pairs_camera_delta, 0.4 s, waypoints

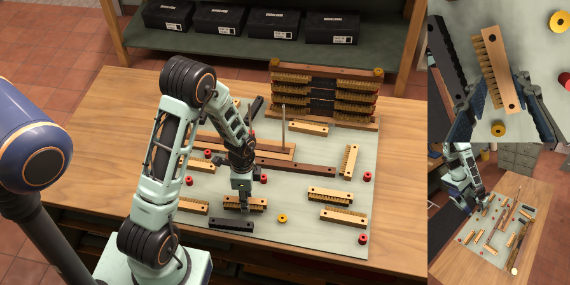R 101 181 1489, 11 65 76, 17 -76 63, 39. Base. Camera 2131, -11 -64 -76

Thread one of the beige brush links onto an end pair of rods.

position x=+10 y=-84 z=-30 rotation rx=+0.0 ry=+0.4 rz=+0.4 grip=-9 | base forward=+0 left=+0 turn_left=+0.0
